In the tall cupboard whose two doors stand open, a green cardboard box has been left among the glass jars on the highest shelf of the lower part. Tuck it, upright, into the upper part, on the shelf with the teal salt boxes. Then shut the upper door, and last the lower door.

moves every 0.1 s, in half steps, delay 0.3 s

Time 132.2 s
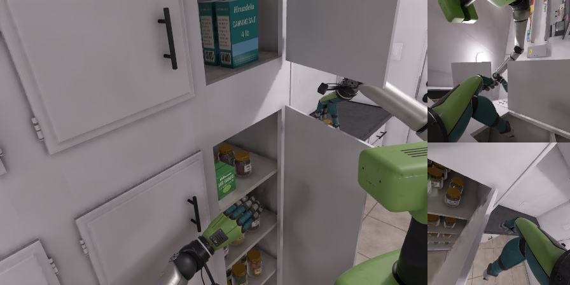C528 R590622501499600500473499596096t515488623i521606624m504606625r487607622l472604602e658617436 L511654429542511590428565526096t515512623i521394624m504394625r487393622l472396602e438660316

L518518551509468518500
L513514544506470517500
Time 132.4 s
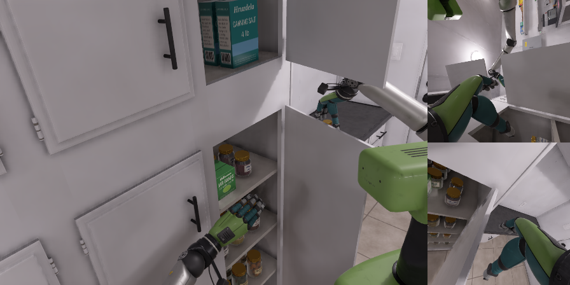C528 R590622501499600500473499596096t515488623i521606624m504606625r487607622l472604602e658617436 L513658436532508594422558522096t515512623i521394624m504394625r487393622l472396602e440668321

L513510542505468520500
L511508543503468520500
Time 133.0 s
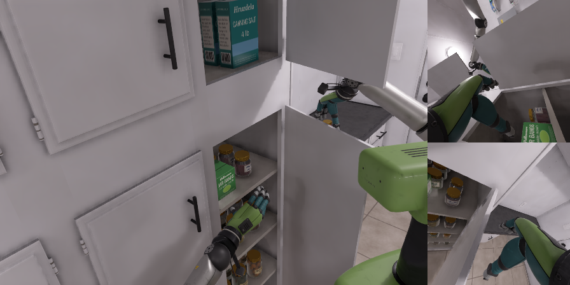C528 R590622501499600500473499596096t515488623i521606624m504606625r487607622l472604602e658617436 L516662452497505600408538495096t515512623i521394624m504394625r487393622l472396602e447683334

L498504541502470518500
L494502542502468516500
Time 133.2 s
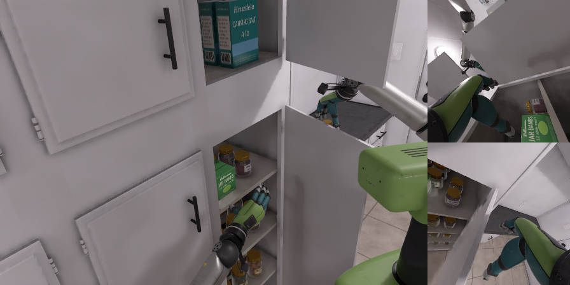C528 R590622501499600500473499596096t515488623i521606624m504606625r487607622l472604602e658617436 L516662456484504599407532484096t515512623i521394624m504394625r487393622l472396602e451687339

L492502543502468516500
L491502541500470519500
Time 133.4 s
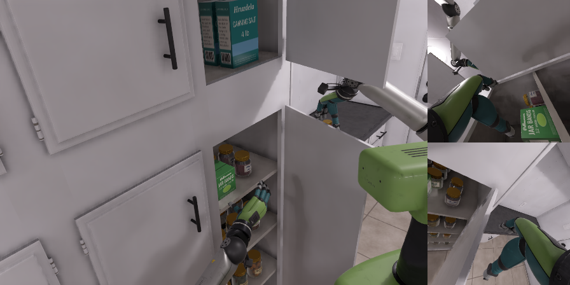C528 R590622501499600500473499596096t515488623i521606624m504606625r487607622l472604602e658617436 L515663460473501596407525474096t515512623i521394624m504394625r487393622l472396602e454690344

L490502544500468519500e546524552
L488500544500468517500e550524552
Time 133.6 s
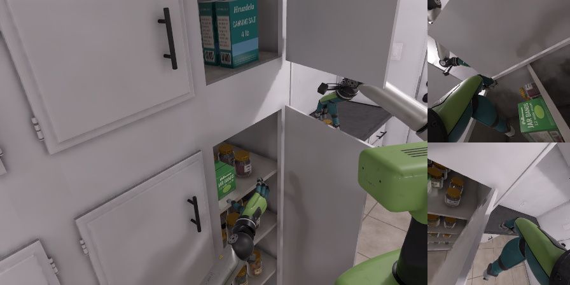C528 R590622501499600500473499596096t515488623i521606624m504606625r487607622l472604602e658617436 L514663465462499592409520463096t515512623i521394624m504394625r487393622l472396602e458693350

L488500544500468517500
L487500541500470517500
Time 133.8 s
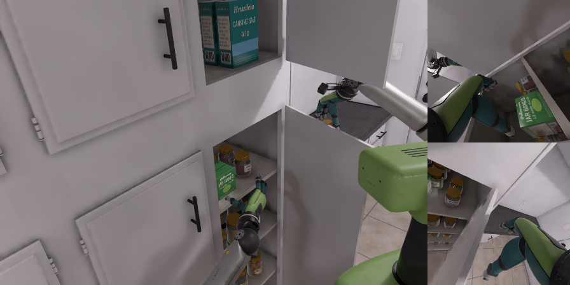C528 R590622501499600500473499596096t515488623i521606624m504606625r487607622l472604602e658617436 L512663469451495587413513452096t515512623i521394624m504394625r487393622l472396602e463696356

L490500537499472515500
L493500528500480513500
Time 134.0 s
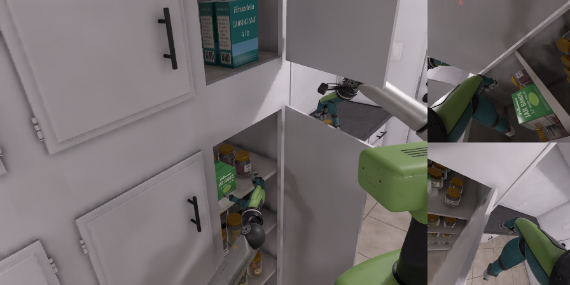C528 R590622501499600500473499596096t515488623i521606624m504606625r487607622l472604602e658617436 L510662474442492581419508442096t515512623i521394624m504394625r487393622l472396602e468698361

L496500518501486508500
L496500508
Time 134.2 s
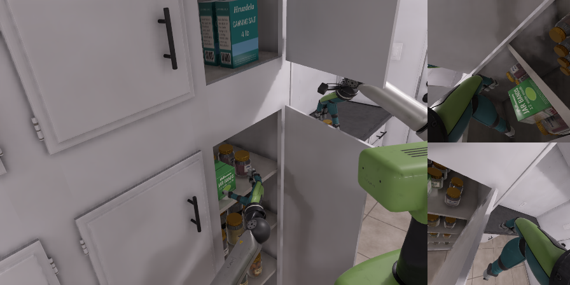C528 R590622501499600500473499596096t515488623i521606624m504606625r487607622l472604602e658617436 L509662478434488574425503434096t515512623i521394624m504394625r487393622l472396602e473699366

L499500503
hold
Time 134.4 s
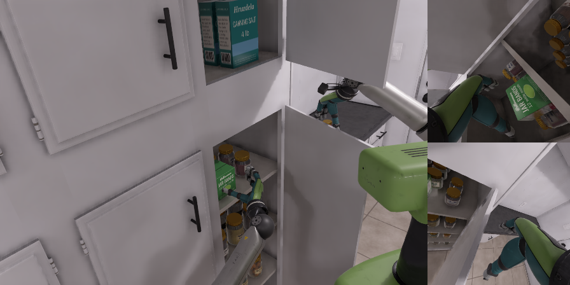C528 R590622501499600500473499596096t515488623i521606624m504606625r487607622l472604602e658617436 L508662480430486570429500430096t515512623i521394624m504394625r487393622l472396602e476699368

hold
hold
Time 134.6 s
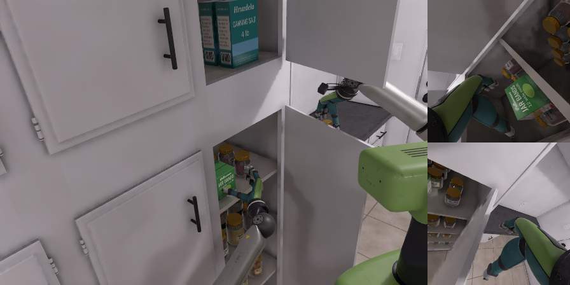C528 R590622501499600500473499596096t515488623i521606624m504606625r487607622l472604602e658617436 L508662480430486570429500429096t515512623i521394624m504394625r487393622l472396602e476699369

Lt500503499i500496498m500498499
Lt500511495i500486493m500492496r500495498l500498499
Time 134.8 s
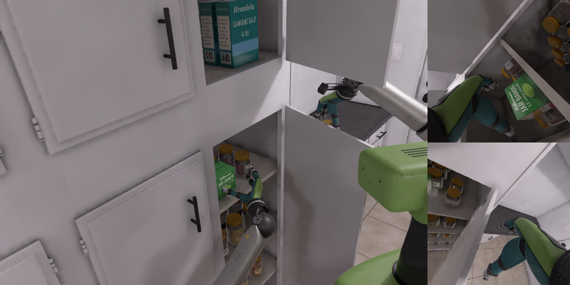C528 R590622501499600500473499596096t515488623i521606624m504606625r487607622l472604602e658617436 L508662480430486570429500429096t515512623i521394624m504394625r487393622l472396602e476699369

Lt500518489i500481488m500485491r500487492l499493495
Lt504521485i500480486m500484489r500484489l498485488
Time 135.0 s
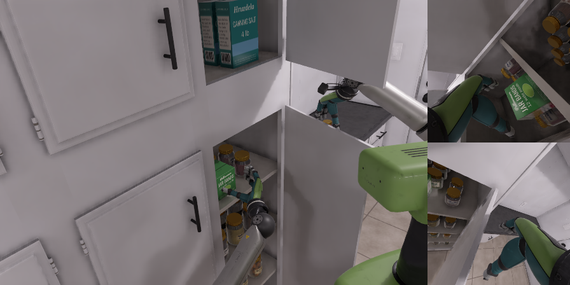C528 R590622501499600500473499596096t515488623i521606624m504606625r487607622l472604602e658617436 L508662480430486570429500429096t515512623i521394624m504393625r487393622l472396602e476699369

Lt500514488i500486488m500485488r500484488l498484485
Lt500507493i500492492m500489491r500491492
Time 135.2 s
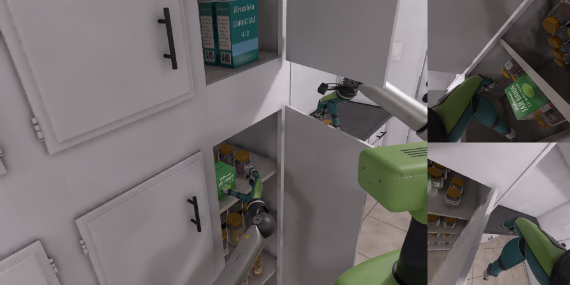C528 R590622501499600500473499596096t515488623i521606624m504606625r487607622l472604602e658617436 L508662480430486570429500429096t515522618i521384620m504386621r487388619l472394601e476699369

Lt497502497r500492494
Lt499501499r500495496
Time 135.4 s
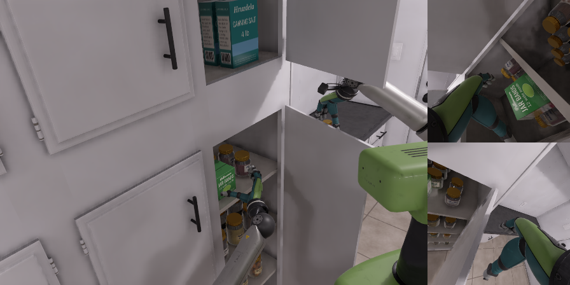C528 R590622501499600500473499596096t515488623i521606624m504606625r487607622l472604602e658617436 L508662480430486570429500430096t517534609i521374611m504376614r487377611l470383593e476699369

L499500503t499498502i500505504m500504503r500502502l501503503
L491508512t500492507i500506505m500506505r500506505
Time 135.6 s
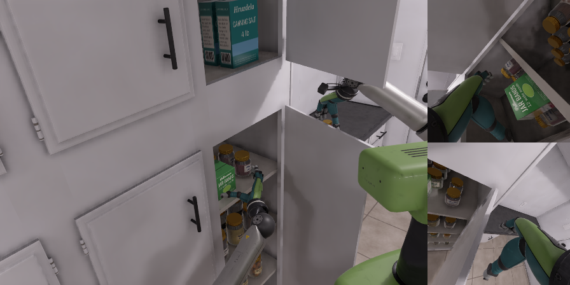C528 R590622501499600500473499596096t515488623i521606624m504606625r487607622l472604602e658617436 L508662480430486570429500430096t516536607i521370607m504370609r487373607l470380589e476699369

L481518526t500493507i500506505
L470528540t500496504i500505504m500505504r500505504
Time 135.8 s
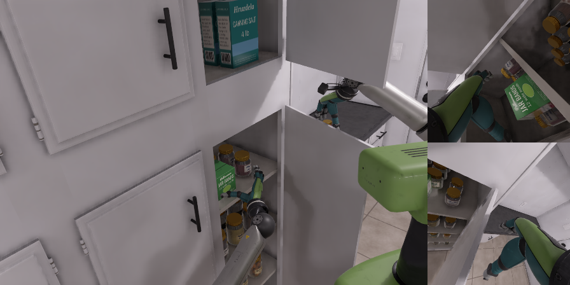C528 R590622501499600500473499596096t515488623i521606624m504606625r487607622l472604602e658617436 L508662481430486570429500429096t515536607i521371608m504370609r487370606l471381590e476699369

L458532551t500498502i500505504m500505504r500504503
L455528552498502501500
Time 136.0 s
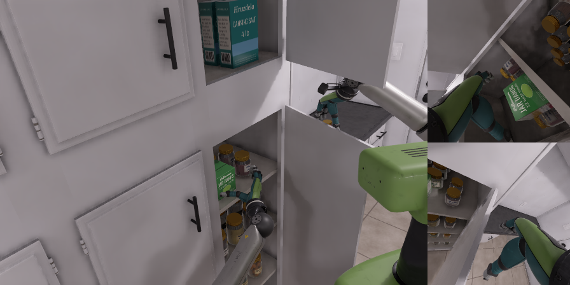C528 R590622501499600500473499596096t515488623i521606624m504606625r487607622l472604602e658617436 L506664483430486570429500429096t515530612i521375612m504375613r487375610l472384593e476699369

L455520548t500497501
L464512536t500497501i500503501m500502500
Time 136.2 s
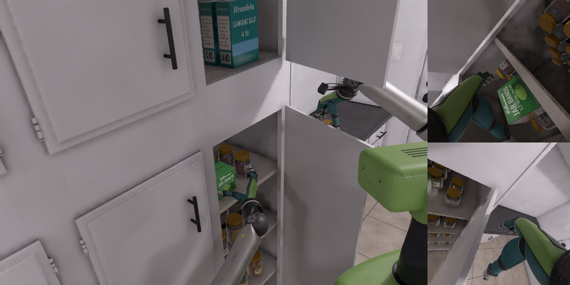C528 R590622501499600500473499596096t515488623i521606624m504606625r487607622l472604602e658617436 L502668488430486570429500429096t515529614i521378614m504378615r487378612l472384594e476699369

L473508526t500500499i501500500m501500500
L486504514t500501500i500499500m500499500
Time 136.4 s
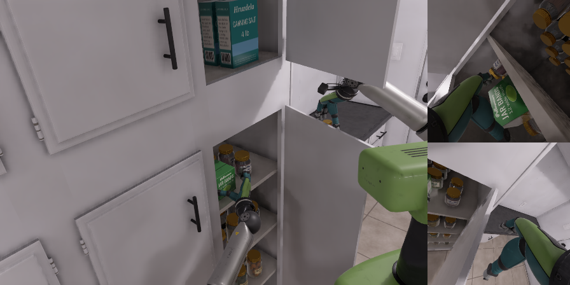C528 R590622501499600500473499596096t515488623i521606624m504606625r487607622l472604602e658617436 L497670494431486571429500430096t515528614i521380615m504380617r487379613l472384594e476697371

L495502504t500501500m500499500
L500502500
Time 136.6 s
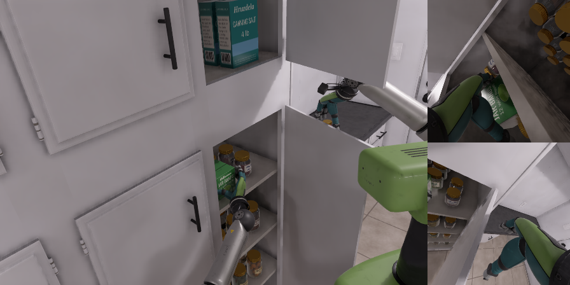C528 R590622501499600500473499596096t515488623i521606624m504606625r487607622l472604602e658617436 L494671497431486571429500430096t515526615i521382616m504381617r487379613l472384594e475697372

hold
Lt500497502i500505503m500503502r500503502l500503502
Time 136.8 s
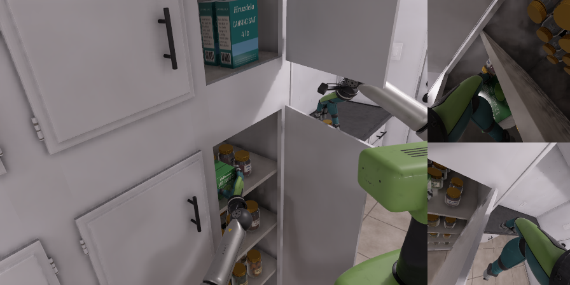C528 R590622501499600500473499596096t515488623i521606624m504606625r487607622l472604602e658617436 L493671497431486571429500430096t515527615i521380615m504379617r487379613l472384594e475696372

Lt500494503i500507504m500505503r500505503l500505504
Li500502501m500505504r500505503l500505504
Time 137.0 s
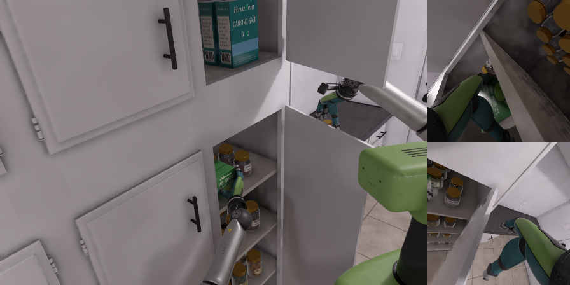C528 R590622501499600500473499596096t515488623i521606624m504606625r487607622l472604602e658617436 L493671497431486571429500430096t515527615i521380616m504380617r487379613l472384594e475696372

Lm500505503r500504503l500506504
Lm500505503r500504503l500505503
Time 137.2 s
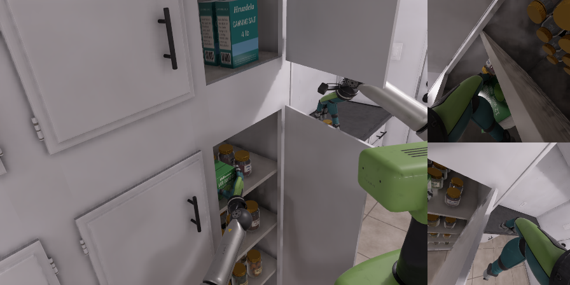C528 R590622501499600500473499596096t515488623i521606624m504606625r487607622l472604602e658617436 L493671497431486571429500430096t515524616i521383618m504382618r488382614l472389597e475696372

Lt500498501m500505503r500504503
Lt500503498m500505503r500505503l499500500
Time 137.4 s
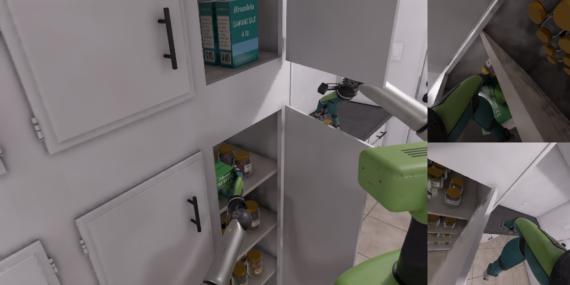C528 R590622501499600500473499596096t515488623i521606624m504606625r487607622l472604602e658617436 L493671497431486571429499430096t515521618i521383618m504385620r488385616l473392600e475696372

Lm500505503r500505503
Lm500505502r500505503
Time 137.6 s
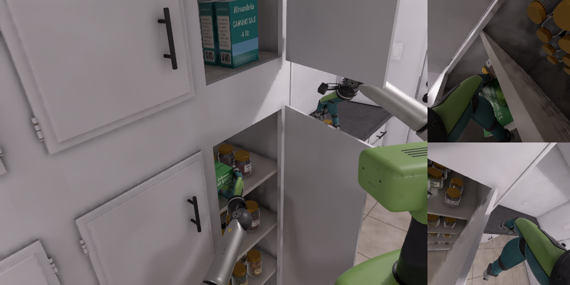C528 R590622501499600500473499596096t515488623i521606624m504606625r487607622l472604602e658617436 L493671497431486571429499430096t515521618i521382617m504388622r488387618l473398603e475696372

Lm500505501r500505502
Lt500501500m500505501r500506501
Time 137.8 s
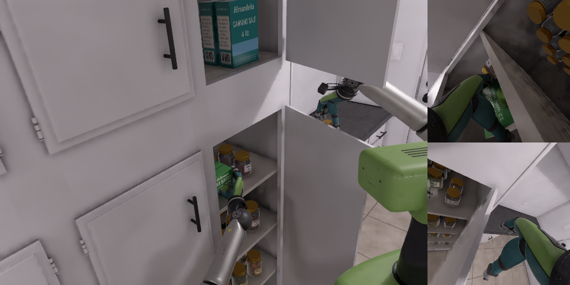C528 R590622501499600500473499596096t515488623i521606624m504606625r487607622l472604602e658617436 L493671497431486571429499430096t515523617i521382617m504391624r488390620l473398603e475696372

Lm500505500r500505500
Lm500505500r500504500
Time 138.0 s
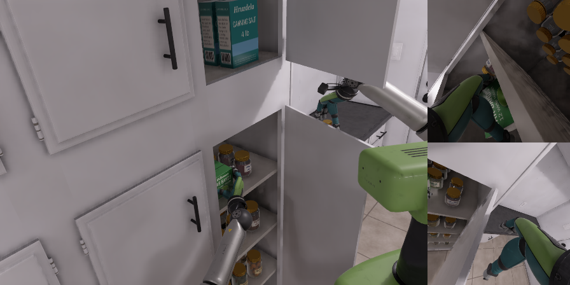C528 R590622501499600500473499596096t515488623i521606624m504606625r487607622l472604602e658617436 L493671497431486571429499430096t515524616i521382617m504394625r488393622l473398603e475696372

Lm500504500r500504500
Lm500505500r500504500
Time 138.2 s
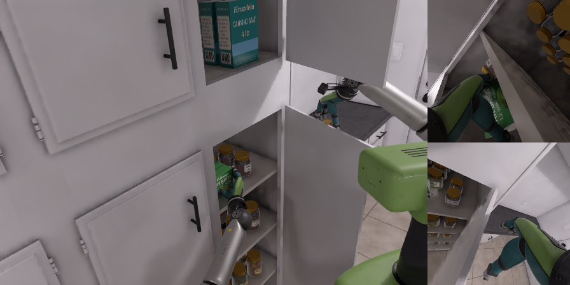C528 R590622501499600500473499596096t515488623i521606624m504606625r487607622l472604602e658617436 L493671497431486571429499430096t515524616i521382617m504397625r488397622l473398603e475696372

Lt500499500i500501500m500501500r500497500l499500500
Lt500491504i500505502m500502500
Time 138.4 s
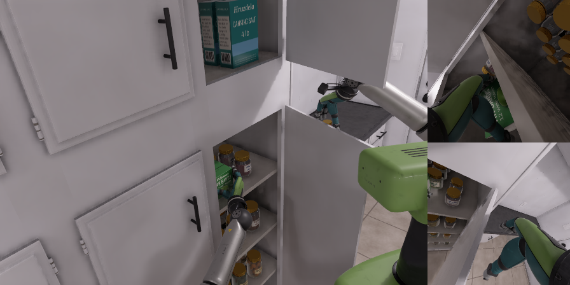C528 R590622501499600500473499596096t515488623i521606624m504606625r487607622l472604602e658617436 L493671497431486571429499430096t515524616i521382617m504400625r488399622l472398603e475696372

Lt500482507i500509504m500504501
Lt500478507i500511504m500508500l500499500
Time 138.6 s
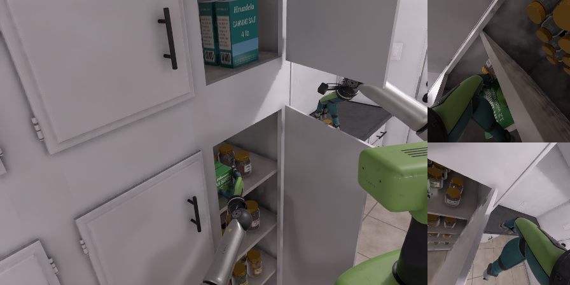C528 R590622501499600500473499596096t515488623i521606624m504606625r487607622l472604602e658617436 L493671497431486571429499430096t515525616i521383617m504401625r488400622l472398603e475696372

Lt500483505m500511500l500501500
Lt500489502m500513500l500503502
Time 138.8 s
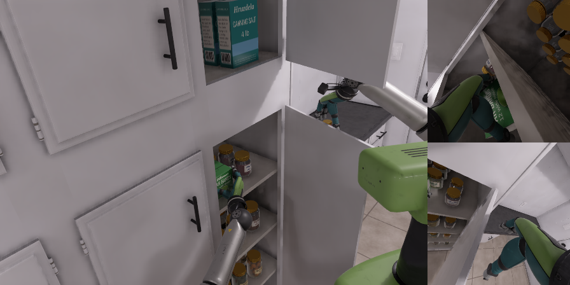C528 R590622501499600500473499596096t515488623i521606624m504606625r487607622l472604602e658617436 L493671497431486571429499430096t515519619i521387619m504400625r488396622l472398604e475696372

Lt500489502i500505502m500520499r500504500l500502501
L500500500502500499500t500489502i500505503r500505500l500501500
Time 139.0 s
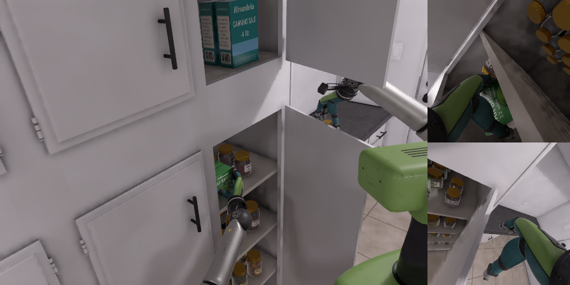C528 R590622501499600500473499596096t515488623i521606624m504606625r487607622l472604602e658617436 L493671497431486571429499430096t515510622i521393621m504397625r488396622l472397603e475696372

Lr500503500l500502501
Lt500490501i500505502m500520500l500501500
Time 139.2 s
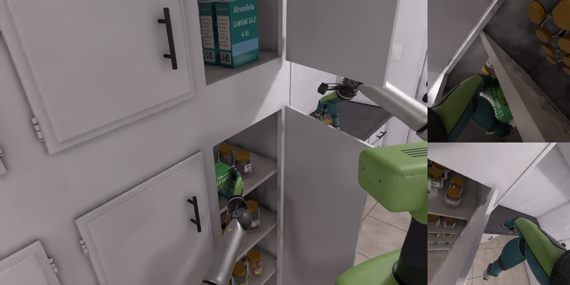C528 R590622501499600500473499596096t515488623i521606624m504606625r487607622l472604602e658617436 L493671497431486571429499430096t515508623i521394621m504398625r488397622l472397603e475696372

L501500502
L505486496
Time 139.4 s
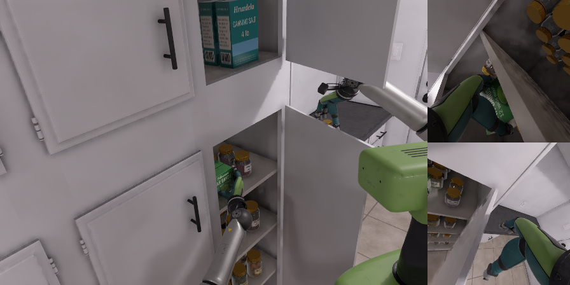C528 R590622501499600500473499596096t515488623i521606624m504606625r487607622l472604602e658617436 L493671497431486571429499430096t515508623i521393622m504398625r488398621l472398603e475696372

L513470489
L534462465t496492500i500507502
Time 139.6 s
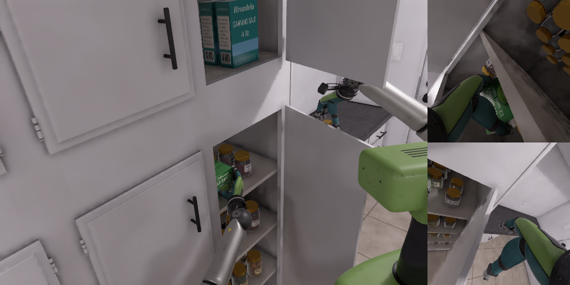C528 R590622501499600500473499596096t515488623i521606624m504606625r487607622l472604602e658617436 L493671497431486571429499430096t515507623i521393622m504398625r488397621l472398603e475696372

L556466442i500509503m500521500r500503501l500496498
L568474429e504512488
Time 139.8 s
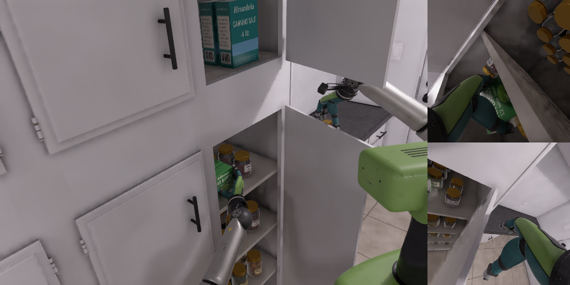C528 R590622501499600500473500596096t515488623i521606624m504606625r487607622l472604602e658617436 L494668496431486571429499430096t518506623i521393622m504398625r488397621l472398603e475695372

L572478428t494493500m501521499r500503501
L573478425
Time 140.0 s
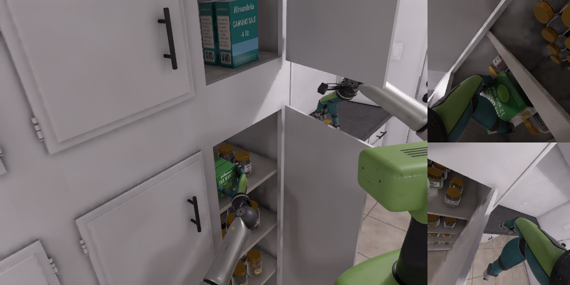C528 R590622501499600500473499596096t515488623i521606624m504606625r487607622l472604602e658617436 L500664490431486571429500430095t518506623i521393622m504398625r488398622l472398603e475696371

L573476425
L571466426
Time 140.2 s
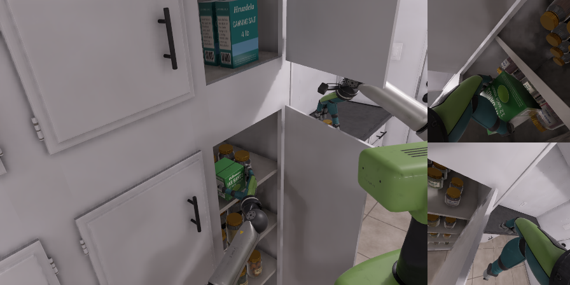C528 R590622501499600500473500596096t515488623i521606624m504606625r487607622l472604602e658617436 L508662482431486571429500430095t517507623i521394622m504399626r488399622l472395601e475698370

L565452432
L553430445
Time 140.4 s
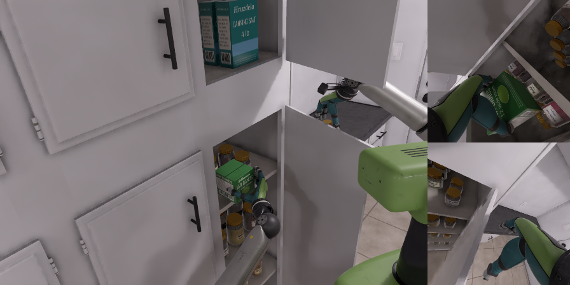C528 R590622501499600500473500596096t515488623i521606624m504606625r487607622l472604602e658617436 L516660474431486571428500430095t517508623i521395623m504400626r488399622l472394601e478700370

L535412460
L517398477
